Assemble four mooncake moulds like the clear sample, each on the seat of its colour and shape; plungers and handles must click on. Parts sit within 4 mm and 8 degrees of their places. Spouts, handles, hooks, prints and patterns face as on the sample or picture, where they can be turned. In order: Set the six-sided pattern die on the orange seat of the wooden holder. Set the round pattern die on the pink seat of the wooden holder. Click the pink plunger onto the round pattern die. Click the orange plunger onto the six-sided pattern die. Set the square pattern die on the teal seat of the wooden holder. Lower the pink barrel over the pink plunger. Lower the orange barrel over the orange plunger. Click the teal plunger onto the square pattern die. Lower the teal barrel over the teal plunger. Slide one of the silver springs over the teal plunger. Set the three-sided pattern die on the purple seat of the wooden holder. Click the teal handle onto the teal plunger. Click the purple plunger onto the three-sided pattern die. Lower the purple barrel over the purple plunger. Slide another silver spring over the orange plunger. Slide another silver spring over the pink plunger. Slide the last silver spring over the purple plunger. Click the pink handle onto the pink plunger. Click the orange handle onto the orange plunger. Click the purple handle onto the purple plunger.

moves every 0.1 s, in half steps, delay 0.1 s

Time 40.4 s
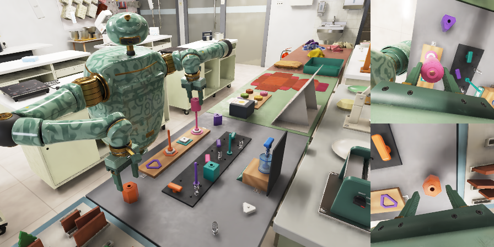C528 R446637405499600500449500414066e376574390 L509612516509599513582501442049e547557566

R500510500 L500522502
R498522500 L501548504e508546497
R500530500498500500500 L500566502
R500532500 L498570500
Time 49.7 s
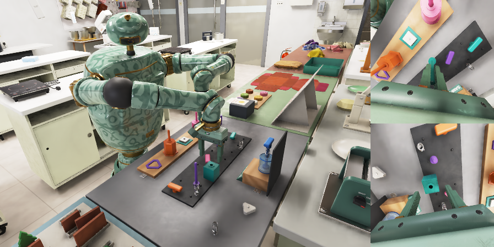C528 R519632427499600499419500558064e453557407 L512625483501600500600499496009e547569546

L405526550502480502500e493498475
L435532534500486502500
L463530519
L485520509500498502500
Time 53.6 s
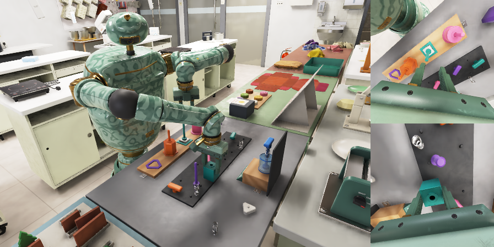C528 R519645427500600499419500558044e455565407 L500617491500600501599500510035e546560547

R497470507 L605518473
R488454524 L601526474
R478442549 L601530474
R470438570e496442513 L599534474
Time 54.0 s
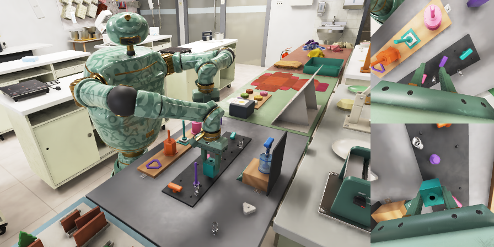C528 R518640429500600499419501558044e454561407 L521620486499600501599501510035e548567552

R466440583e500440520 L597538474
R463444588e503442526 L595544475
R461446590 L593550475
R461450590502498502500 L584556479
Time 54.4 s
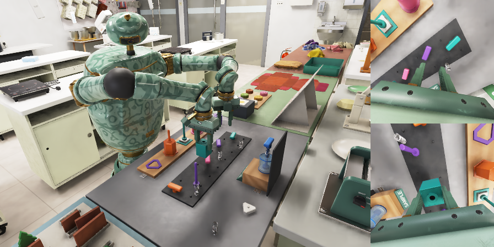C528 R512627445500600498419501558044e454549410 L541628481499600502599501510035e548574552

R462450592 L572558481
R460452595 L548550487
R458456595 L525538491
R459458597 L509522496
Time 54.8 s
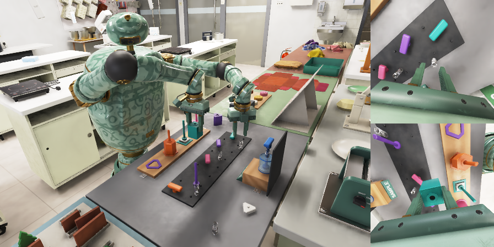C528 R505617463500600499418501558044e455539417 L556639477499600502599501510035e547582548

R459464597
R460474595
R463486586500498500500e513470559
R474502561e512482545
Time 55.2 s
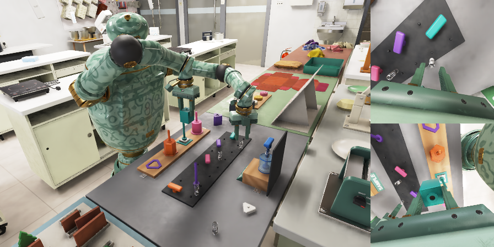C528 R496610483500600498418501558044e457531429 L557642476500600502599500510035e546584547

R484514535
hold
R498504502
hold
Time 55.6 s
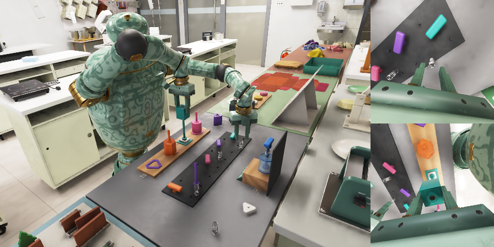C528 R493612492500600498418501557044e459528435 L557642476500600502599500510035e546584547

hold
hold
hold
R498522500 L498508500
R498548498500502500500 L498518500
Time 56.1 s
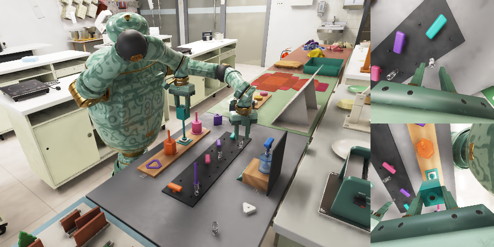C528 R493612492500600499418501557044e459529435 L557642476500600502599500510035e546584547

R498568498 L498524500
R498570500 L500526500
R498558500 L498522500
R498544500 L498518500
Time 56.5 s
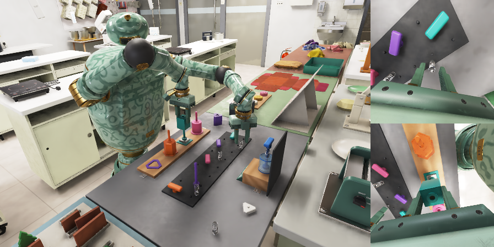C528 R493626491500600498418501558044e464535436 L557647476500600502599500510035e546587547

R500544500 L498512500
R500550500 L500508500
R500548500
R498540500
